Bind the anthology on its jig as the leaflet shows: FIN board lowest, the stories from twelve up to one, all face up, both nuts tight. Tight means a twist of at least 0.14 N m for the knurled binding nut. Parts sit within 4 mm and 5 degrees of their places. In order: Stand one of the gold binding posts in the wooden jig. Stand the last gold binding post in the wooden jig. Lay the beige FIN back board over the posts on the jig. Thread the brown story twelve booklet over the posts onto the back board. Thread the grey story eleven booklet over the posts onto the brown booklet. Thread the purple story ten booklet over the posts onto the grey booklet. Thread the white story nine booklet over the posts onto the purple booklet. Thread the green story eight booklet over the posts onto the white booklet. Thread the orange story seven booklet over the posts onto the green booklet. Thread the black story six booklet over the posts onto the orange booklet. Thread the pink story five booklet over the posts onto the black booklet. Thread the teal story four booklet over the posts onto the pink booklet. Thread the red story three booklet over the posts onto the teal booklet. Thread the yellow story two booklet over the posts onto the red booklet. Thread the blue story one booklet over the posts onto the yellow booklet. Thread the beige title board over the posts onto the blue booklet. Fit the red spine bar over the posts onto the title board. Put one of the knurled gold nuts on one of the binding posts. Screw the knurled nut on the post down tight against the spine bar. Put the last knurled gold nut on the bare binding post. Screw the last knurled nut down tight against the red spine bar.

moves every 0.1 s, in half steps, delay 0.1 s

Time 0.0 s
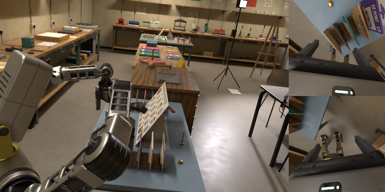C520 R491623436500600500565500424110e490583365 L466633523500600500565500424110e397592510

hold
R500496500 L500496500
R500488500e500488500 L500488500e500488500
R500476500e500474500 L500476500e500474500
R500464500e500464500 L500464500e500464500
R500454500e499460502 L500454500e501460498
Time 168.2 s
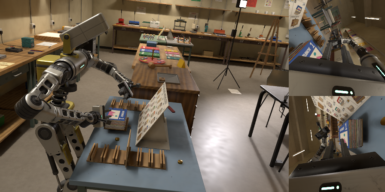C520 R469650564540521589516594470022e401605471 L482635598490499400442419507030e447625712

R523506466465464481500
R529508458458456475500
R540510445448446470500
R547510435440440468500
R549508431438438465500
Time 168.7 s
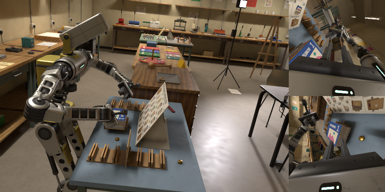C520 R477651553511550586552570452022e409611472 L482634598490499400442419507030e447625712

R549508429438436463500
R551506428438434463500
R553504428440436466500
R553504430442438468500
R544502443452448472500
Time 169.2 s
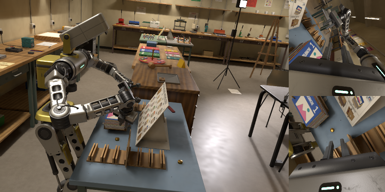C520 R492652533495590544593520470022e430619479 L482634598490499400442419506030e447625712

R531500462467462482500
R516500479481478489500
hold
R500502500
hold
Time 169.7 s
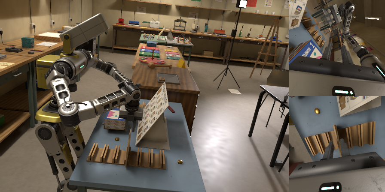C520 R499652523501599517600500497022e437617482 L482634598490499400442419507030e447625712

hold
hold
hold
R500510502
R500522500
R500538500
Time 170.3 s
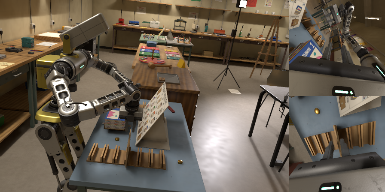C520 R499653523501599517600500497022e437617482 L482634598490499400442419507030e447625712

R500548500
R500542500
R500526500
R500512500
hold
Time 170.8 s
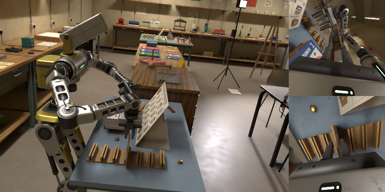C520 R499663523500599517600500497022e435620482 L482634598490499400442419507030e447625712

hold
hold
R500500500500500500478
hold
hold
hold
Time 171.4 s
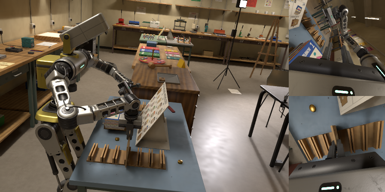C520 R499664523501599517600500497004e435620482 L482634598490499400442419507030e447625712

R500486500
R500464500
R500428502502500502500
R497390508504502504500
R490382549518512523500e545450511
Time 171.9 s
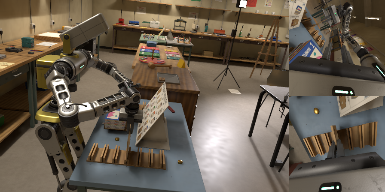C520 R499652524500598518600501496004e436618482 L482634598490499400442419507030e447625712

R477402617544526551500e562442525
R477426657559534574500e569460541 L501500492
R482444665560532587500e572490557 L498500476
R489456646552524582500e560510559 L495500454
R492462616539516569500e544518551 L493500431
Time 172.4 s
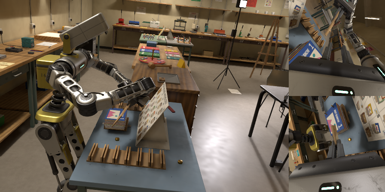C520 R494630558458568561579560487004e453608491 L482634594490499400442419507030e448626710

R492472576523510548500e526514534 L493498431
R496488534510506523500 L494498447
L496500470
L499500488
hold
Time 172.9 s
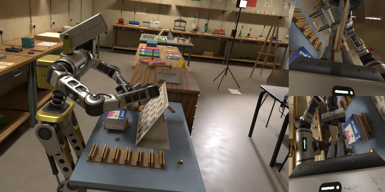C520 R493625571446544572557582493004e459610498 L481634581490499400442419507030e456629701

hold
L500500500500500500470
hold
hold
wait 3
R500500500500500500526
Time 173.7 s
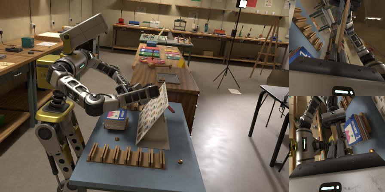C520 R493625571446543572557582493004e459611498 L481634581490499400442419506004e456629701

hold
hold
hold
R507494492
R518484475e506478500
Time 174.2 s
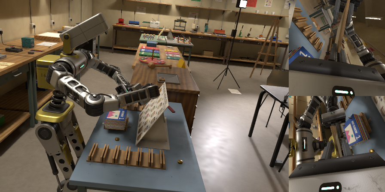C520 R493625571446543572557582493030e459611498 L481634581490499400442419506004e456629701

R525478466e510464501 L491496515495492510500
R527478464e510464503 L475492544486478529500
R520484475e508476505 L468500558485470539500
R509492489e504488502 L468516550489468537500e406526545
L471526538492468533500e407528531
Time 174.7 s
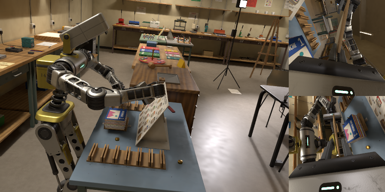C520 R499620563446543572557582493030e461603499 L475634590509491401460408505004e444633709

L473532536494468534500e398532521
L473538536496468532500e391534510
L473546534498468532500
L476552530500470532500
L480554525500476524500
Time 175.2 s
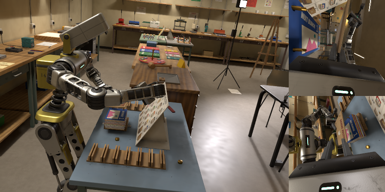C520 R499620563446543572557582493030e461603499 L468645600541496409490401500004e415641714

L487554515501484514500
L493544508499492508500
L498528502
L500514500
L500504498
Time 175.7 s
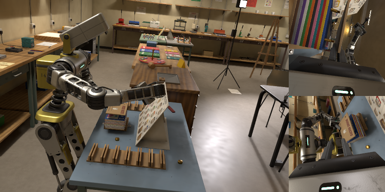C520 R499620563446543572557582493030e461603499 L466656603550500414500400500004e399645710

hold
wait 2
L498502500
L498506502500502500500
L498510502
L500510500
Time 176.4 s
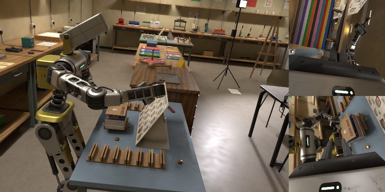C520 R499620563446543572557582493030e461603499 L465657603550500413500400500004e399645710

L500508500
L500506500
hold
hold
hold
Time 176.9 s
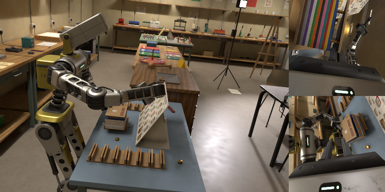C520 R499620563446543572557582493030e461603499 L465659603550501413500400500004e399646710

L500498500500500502500
L500498500500500504500
L500500500499500510500
L500500500501500514500
L500498502501500516500
L500498502501500516500
